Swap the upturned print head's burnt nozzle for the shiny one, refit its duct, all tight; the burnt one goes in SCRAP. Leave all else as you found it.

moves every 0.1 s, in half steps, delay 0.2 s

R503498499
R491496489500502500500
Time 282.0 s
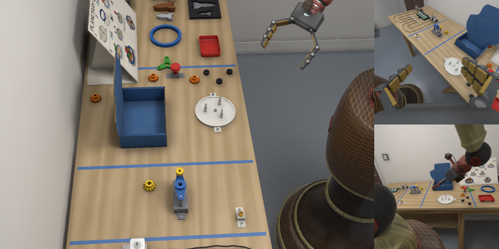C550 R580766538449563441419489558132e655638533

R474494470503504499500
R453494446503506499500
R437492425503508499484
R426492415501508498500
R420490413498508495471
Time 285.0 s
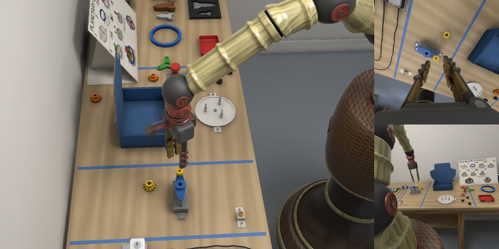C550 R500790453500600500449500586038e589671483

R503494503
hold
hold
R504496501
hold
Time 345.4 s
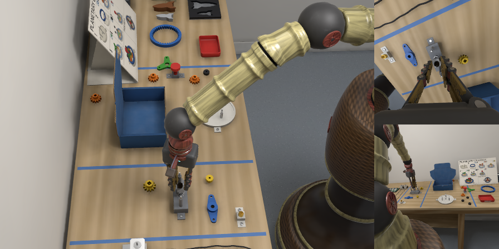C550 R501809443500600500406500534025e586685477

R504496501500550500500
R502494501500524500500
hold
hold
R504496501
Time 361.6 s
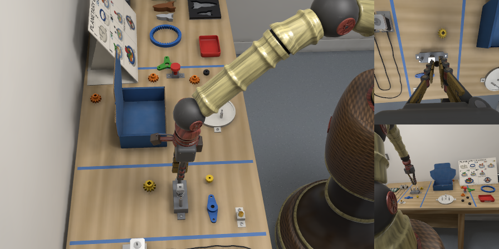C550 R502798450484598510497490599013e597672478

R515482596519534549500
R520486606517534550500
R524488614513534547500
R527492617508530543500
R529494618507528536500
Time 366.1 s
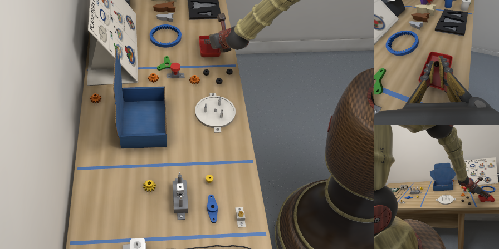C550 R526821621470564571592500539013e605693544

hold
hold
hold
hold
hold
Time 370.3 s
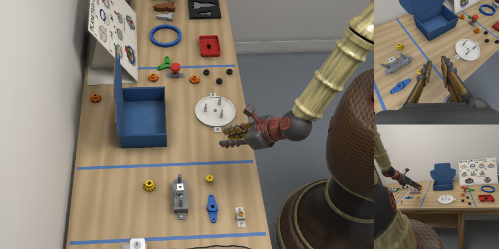C550 R537794471445574539550492586027e629661482

R524520381478480454500
R523522390475480451500
R523524402475480451500
R522528412472480452500
R520534422471482454500
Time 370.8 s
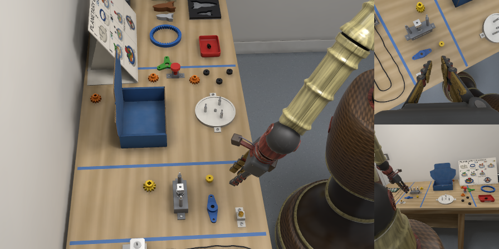C550 R543800441472594518532491594027e622658472

R514542446478488467500
R510548472486494480500
R505532491
R504510499
hold
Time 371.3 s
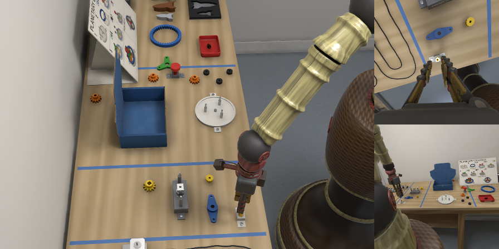C550 R547811427500600501520499598027e608667468

hold
hold
hold
R502498501
hold
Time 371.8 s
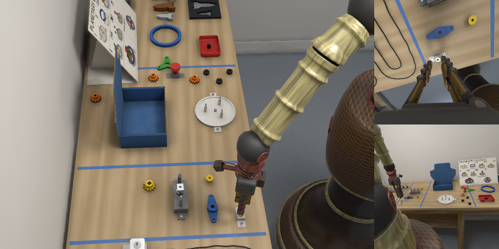C550 R546811427500600500520500598027e608667468

hold
R505514504
R507530504
R507542504
R503540503
R505536504
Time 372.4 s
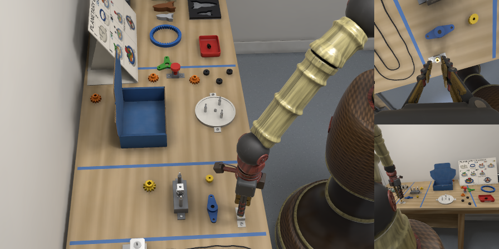C550 R547815427500600500520500598027e607668467

R505528504
R504512501
hold
hold
R502496501500498500473
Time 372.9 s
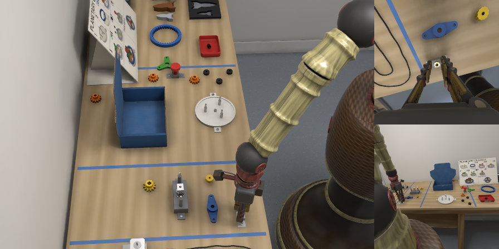C550 R547823427500600500520500598027e604673465

hold
hold
hold
hold
hold
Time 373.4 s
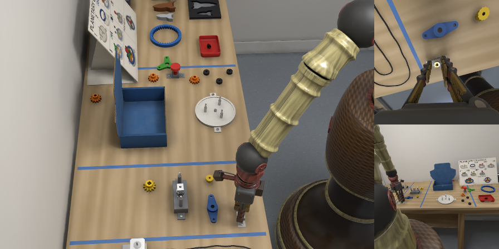C550 R547823427500600500519500598024e604673465

hold
hold
hold
hold
hold
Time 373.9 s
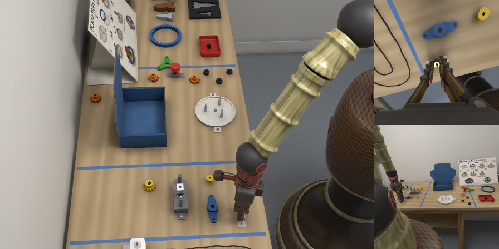C550 R547823427500600500519500598013e604673465

hold
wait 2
R504496501
R504494501
hold
hold
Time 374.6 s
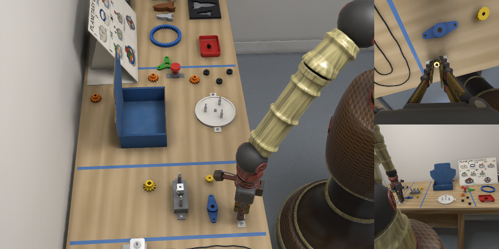C550 R547823427500600500519500598013e604673465

hold
R502472501
R501444503
R501412503
R499400504500502500500
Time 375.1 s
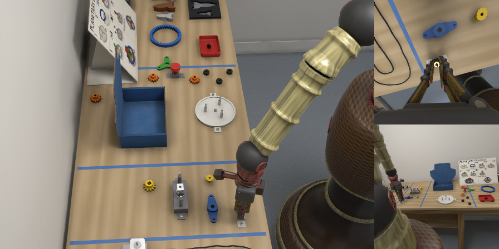C550 R547818427500600500519500598013e606670467

R471408511500506500500
R440432520501508498500
R414466530501510498500
R400490533500512500500
R398502537499514502500
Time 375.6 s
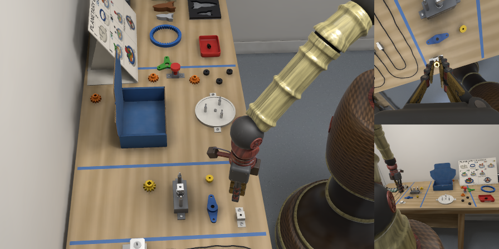C550 R539800430500600500523500597013e609663472

R400500538501514503500
R403498536501514503500
R404498534501514503500
R416500530499512502500
R437500523499508502500
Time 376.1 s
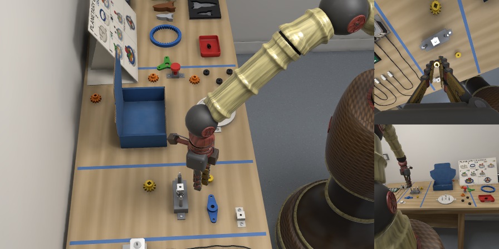C550 R510800440501600500536499593013e592676476

R468498512
hold
hold
hold
R501516503
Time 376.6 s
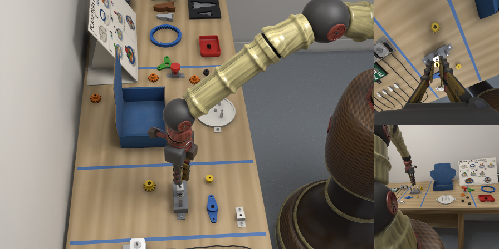C550 R501801443500600500539500592013e588680477

R499532504500496500500
R501532503500482500500
R502514501499468502500
R504502499499462502500
R506500502499462502500
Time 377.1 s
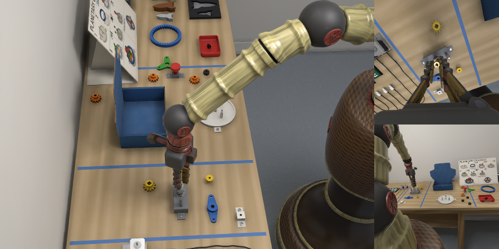C550 R501807443500600500528500596013e586684477

R504502501500462500500
R502504501500462500500
R502506501500464500500
R502502501500466500500
R501498503499478502500
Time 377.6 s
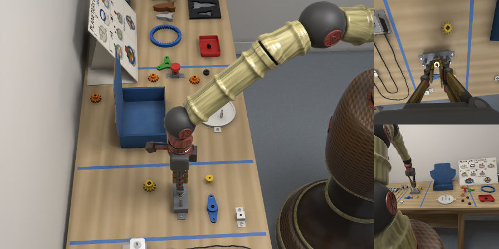C550 R501809443500600500495500600013e586685477

hold
hold
R501498503500542500500
R501500503500586500500
R501500503500608500500
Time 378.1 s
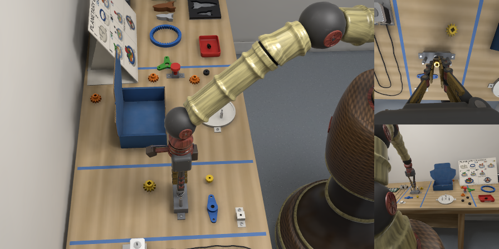C550 R501809443500600500495500600013e586685477

R501498503500612500500
R503498503500612500500
R503498503500612500500
R503498503500612500500
R503498503500612500500
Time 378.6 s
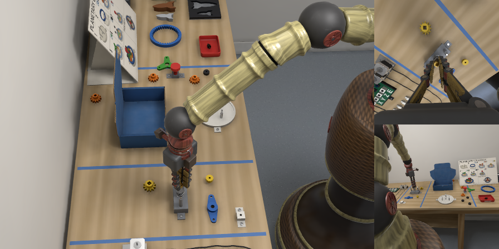C550 R501809443500600500579500561013e586684477

R505498504500612500500
R505498504500612500500
R505498504501610498500
R506500502501610498500
R506498502500610500500
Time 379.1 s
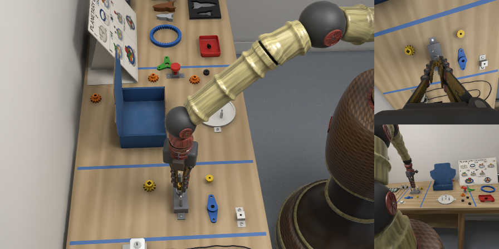C550 R501809443500600499595500468013e586684477

R506498502500610500500
R506498502501610498500
R506498500501610498500
R506500500500610500500
R504500499500610500500
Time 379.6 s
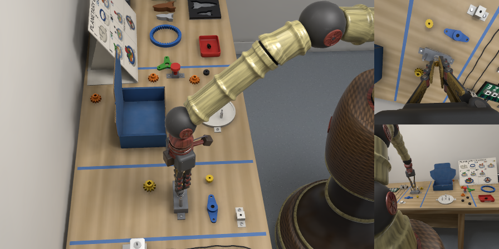C550 R501809443500600500527500404013e586684477

R504498499501610498500
R504498499501610498500
R504498499500610500500
R503498499500610500500
R503498499500610500500
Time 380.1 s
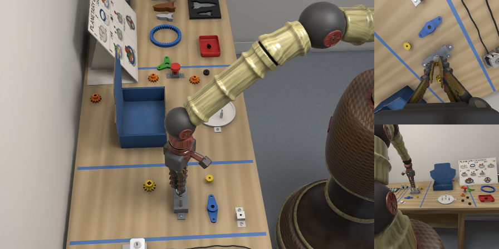C550 R501809443500600500435500424013e586684477

R503498499500610500500
R503498499500610500500
R501498498500610500500
R501498498500608500500
R500498500500608500500
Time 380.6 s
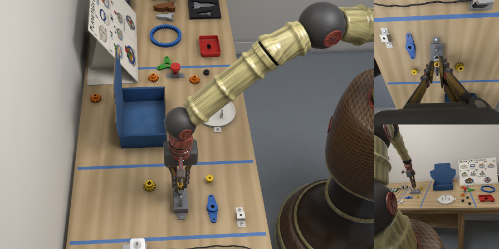C550 R501809443500600500401500511013e586685477

R500498500500610500500
R500498500500604500500
R500494500500566500500
R500490500500526500500
hold
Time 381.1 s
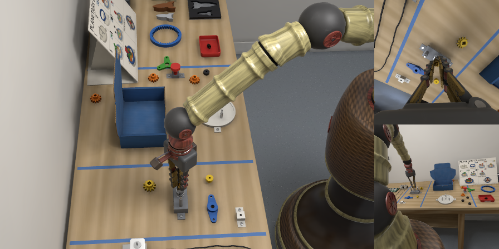C550 R501809443500600500441500581013e586685477

R500490500499500502500
hold
hold
R500490500499500502512
hold
hold
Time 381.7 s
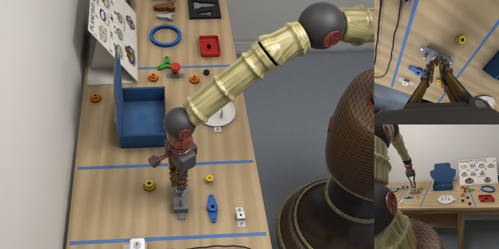C550 R501809443500600500445500584013e586685477

hold
R502494501500498500500
hold
R504498501500492500500
R504496501500456500500
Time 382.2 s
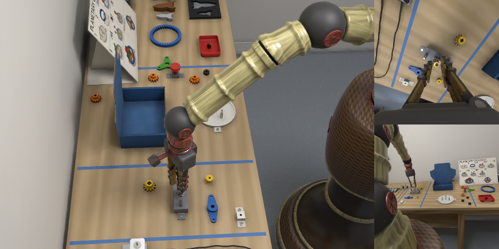C550 R501808443500600500445500583025e586684477

R506498502500414500500
R506498502500390500500
R505500504500386500500
R503498503498386499500
R503498503498386499500
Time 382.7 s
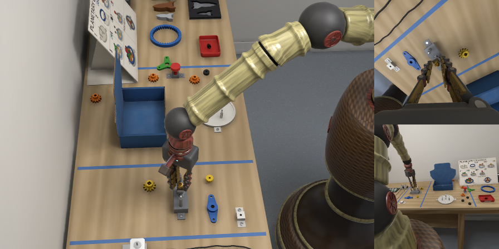C550 R501809443500600500404500527025e586685476

R503496503499384502500
R504496501499384502500
R504496501500386500500
R504496501500386500500
R501496503500386500500
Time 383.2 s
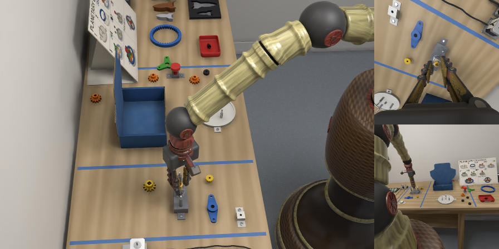C550 R501809443500600500420500439025e586684477

R501496503500386500500
R502496501500386500500
R502496501500384500500
R502496501500384500500
R502496501500386500500
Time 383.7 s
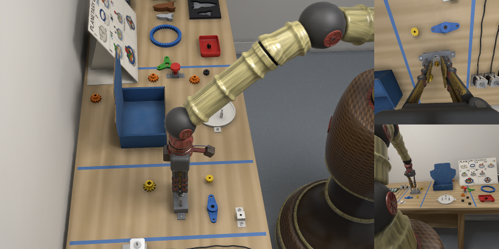C550 R501809443500600500520500402025e586685477

R502496501500386500500
R504496501500386500500
R504496501500386500500
R502496501498386499500
R502494501498386499500
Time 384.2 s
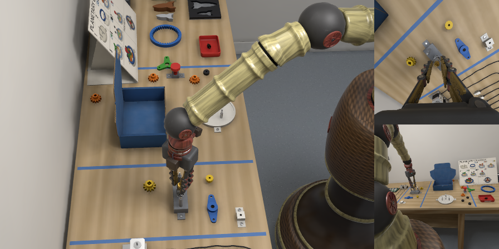C550 R501809443500600500594500466025e586685477

R502496501500386500500
R504496501499384502500
R504496499499384502500
R504496501500386500500
R504496501500386500500
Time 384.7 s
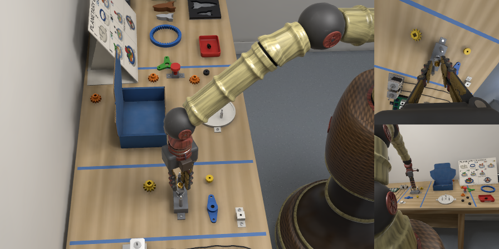C550 R501809443500600500584500554025e586685477

R504496501498386499500
R504494501498390499475
R504494501499418502500
R502496501499448502500
R502496501500476500500
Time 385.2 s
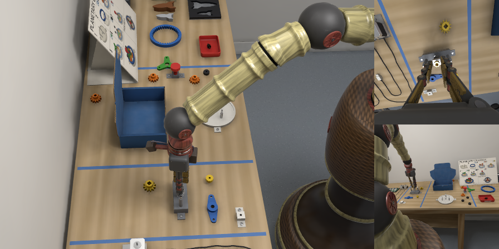C550 R501809443500600500496500600025e586685477

hold
hold
hold
hold
R502496501500546500500
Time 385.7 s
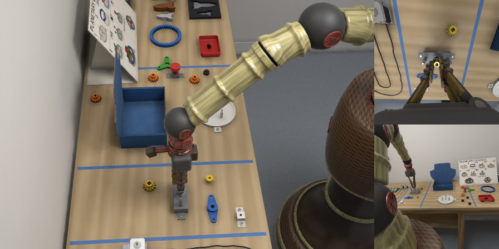C550 R501809443500600500485500599013e586685477

R502496501500590500500
R502496501499612502500
R502496501500616500500
R502496501500616500500
R502496501500614500500
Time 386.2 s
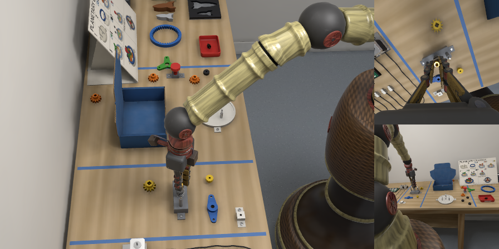C550 R501809443500600500553500585013e586685477

R502496501502614501500
R504496501502616501500
R504496501500616500500
R504496501500614500500
R504496501500614500500
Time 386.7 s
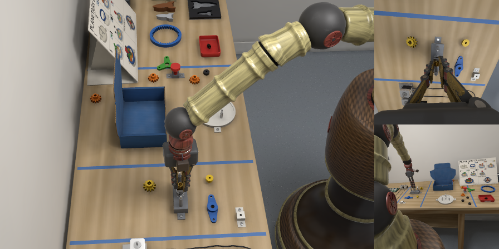C550 R501809443499600500600500508013e586685477

R504496501500614500500
R504496501498614499500
R504496501500616500500
R504496501500616500500
R504496501500614500500
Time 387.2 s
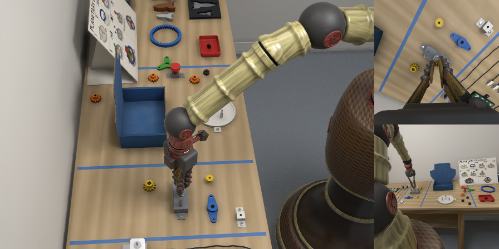C550 R501809443500600500551500414013e586685477

R504496501500614500500
R504496501500614500500
R504496501500616500500
R504496501500616500500
R504496501500614500500
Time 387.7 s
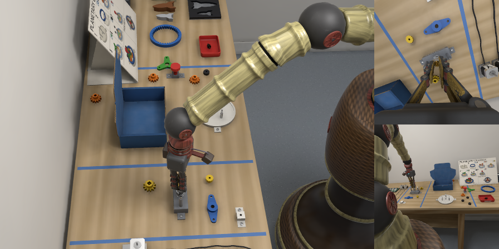C550 R501809443500600500453500412013e586685477

R504496499500614500500
R504496499500614500500
R503496499500614500500
R502496501500614500500
R502496501500616500500
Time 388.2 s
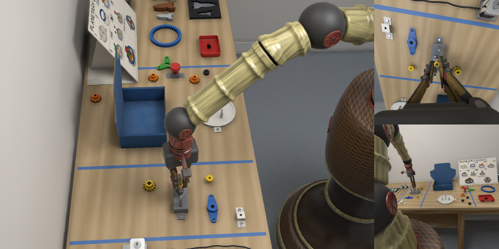C550 R501809443500600500401500484013e586685477

R502496501502616501500
R502496501502610501512
R502496501500582500500
R502496501500552500500
R502496501500524500500
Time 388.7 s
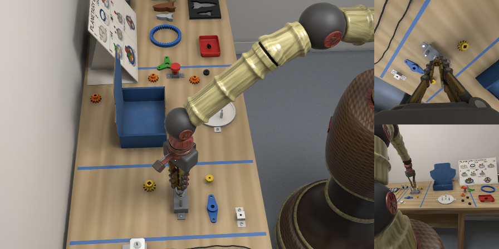C550 R501809443500600500436500577013e586685477

hold
R504496501
hold
hold
hold
R504496501500454500500
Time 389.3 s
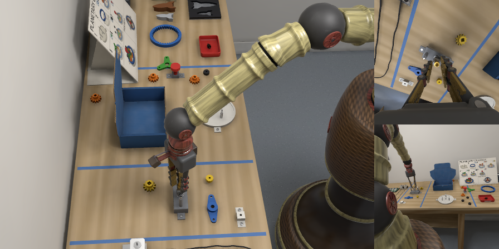C550 R501809443500600500445500583025e586685477

R504496501500410500500
R504496501499388502500
R503496503499386502500
R503496503500384500500
R503496503500384500500
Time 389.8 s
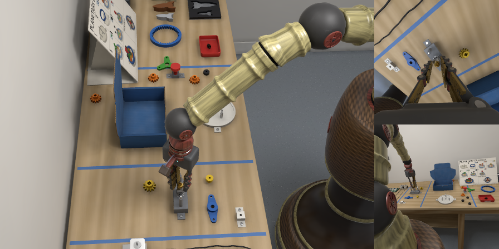C550 R501809443500600500407500537025e586685477

R502496501500386500500
R504496501500386500500
R504496501500386500500
R503496503498386499500
R501496503498386499500
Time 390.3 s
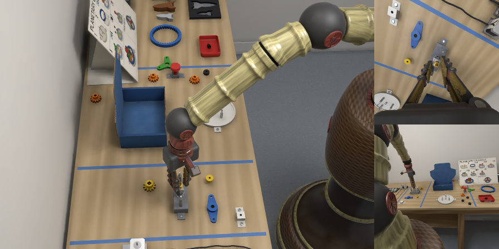C550 R502809443500600500427500432025e586685477

R501496503500386500500
R502496501500384500500
R502494501500384500500
R502496501500386500500
R502496501499386502500
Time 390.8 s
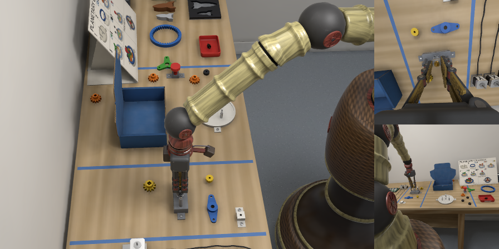C550 R501809443500600500520500402025e586685477

R504496501499386502500
R504494501500386500500
R504496501500386500500
R502498501500384500500
R502496501500384500500
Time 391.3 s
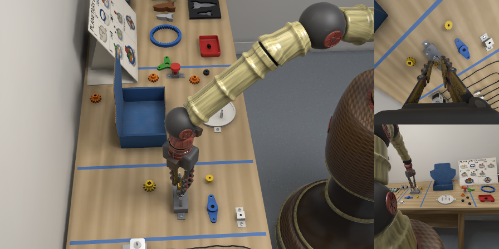C550 R501809443500600500594500466025e586685477

R502494501500386500500
R502494501498386499500
R502496501498386499500
R504496501499386502500
R504496501499386502500
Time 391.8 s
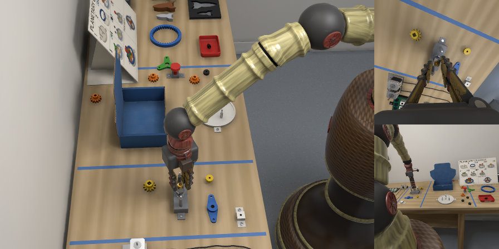C550 R501809443501600500578500562025e586686477

R504494499499386502500
R504496501500390500475
R504496501500416500500
R504498501500448500500
R504496501500476500500
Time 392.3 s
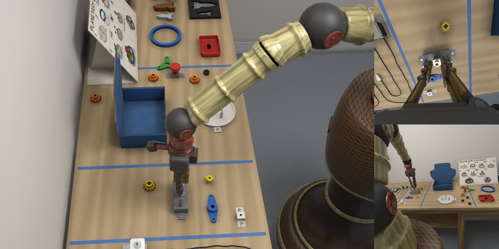C550 R501809443500600500501500600025e586685477

hold
hold
hold
hold
hold
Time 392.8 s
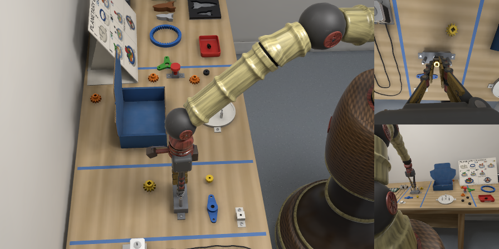C550 R501809443500600500485500599013e586685477

R502494501500546500500
R502496501500592500500
R502496501500612500500
R502494501500614500500
R502494501500614500500
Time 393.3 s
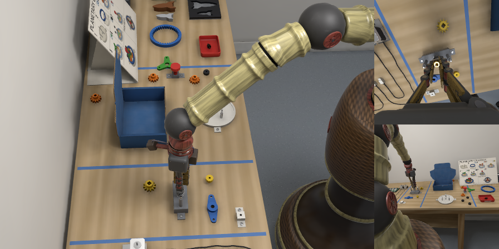C550 R501809443500600500526500597013e586685477

R502494501500614500500
R502496501500614500500
R502496501500616500500
R502494501500616500500
R502494501500614500500
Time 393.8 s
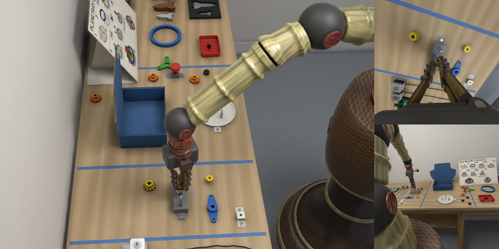C550 R501809443500600500596500529013e586685477

R504494501500614500500
R504496501500614500500
R504496501501614498500
R504496501501616498500
R504496501500616500500
